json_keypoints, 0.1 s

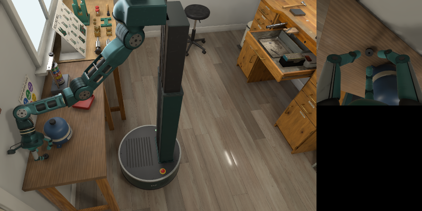R 564 291 60, 0 0 -100, 12 -99 0, 48, tips 0 -33 152, 28 16 152, -28 16 152. Base. Camera 83 871 1048, -10 -63 -77, -99 13 2
{"arm": {"points": [563.7, 291.6, 180.1, 559.7, 325.3, 60.0, 568.1, 257.4, 60.1], "thumb": [0.0, -32.8, 152.3], "index": [28.2, 16.3, 152.3], "middle": [-27.8, 16.1, 152.0]}, "base": [0.0, 0.0, 0.000]}

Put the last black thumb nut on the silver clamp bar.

{"arm": {"points": [563.6, 291.0, 166.7, 560.0, 320.8, 46.7, 567.5, 260.9, 46.8], "thumb": [0.0, -28.2, 152.3], "index": [24.8, 14.6, 152.7], "middle": [-25.0, 14.4, 152.4]}}
